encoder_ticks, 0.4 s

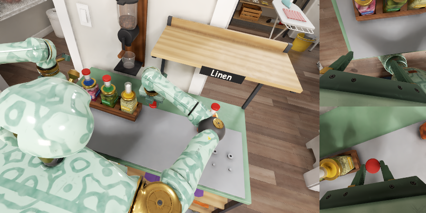R joints 97 27 -77 99 114 -121 116, 554 -106 172, 27 -3 -96, -10 -99 0, 41. L joints 133 62 -104 124 147 -114 77, 405 265 239, 1 0 -100, -37 -93 0, 109. Torso joints 256. Base. Camera 0 -220 802, 65 9 -75, 26 -96 11
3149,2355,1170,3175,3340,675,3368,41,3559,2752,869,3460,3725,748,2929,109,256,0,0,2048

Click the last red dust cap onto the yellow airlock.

3293,2178,1128,3033,3464,648,3473,31,3578,2789,854,3532,3727,763,3012,110,256,0,0,2048
